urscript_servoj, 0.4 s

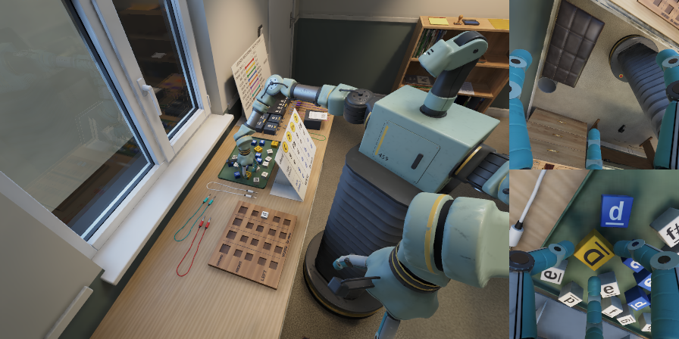R joints 78 79 -124 84 -101 51 -53, 326 -589 844, 0 0 -100, -72 -69 0, 52, tips 0 -34 146, 29 17 147, -29 17 146. L joints 126 25 -107 63 -109 131 -101, 560 208 1352, 0 0 -100, 0 -100 0, 142, tips 0 82 147, 71 -41 147, -71 -41 147. Torso joints 491. Base. Camera 776 196 1820, -37 -58 -73, -81 59 -6
servoj([1.3584, 1.3870, -2.1611, 1.4663, -1.7553, 0.8972, -0.9325]) # right
rq_move(161) # right
set_thumb([0.000, -0.034, 0.146]) # right
set_index([0.029, 0.017, 0.147]) # right
set_middle([-0.029, 0.017, 0.146]) # right
servoj([2.1938, 0.4400, -1.8699, 1.0931, -1.8951, 2.2813, -1.7688]) # left
rq_move(0) # left
set_thumb([0.000, 0.082, 0.147]) # left
set_index([0.071, -0.041, 0.147]) # left
set_middle([-0.071, -0.041, 0.147]) # left
set_torso([0.491])
set_base([0.000, 0.000, 0.0000])

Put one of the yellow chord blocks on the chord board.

servoj([1.3157, 1.3608, -2.1600, 1.4353, -1.7221, 0.8495, -0.9279]) # right
rq_move(160) # right
set_index([0.030, 0.017, 0.147]) # right
set_middle([-0.030, 0.017, 0.146]) # right
servoj([2.1941, 0.4404, -1.8698, 1.0942, -1.8951, 2.2814, -1.7682]) # left
set_base([0.000, 0.000, 0.0004])
